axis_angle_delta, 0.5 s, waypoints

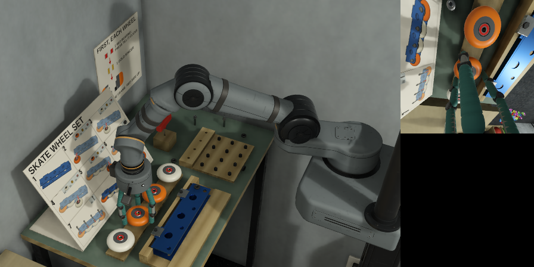R 592 240 46, -1 -1 -100, -49 -87 1, 74. Base. Camera -27 1135 1304, 32 -68 -66, -90 -43 1

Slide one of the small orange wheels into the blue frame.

position: -1.4 0.4 5.7; gripper: 5.8
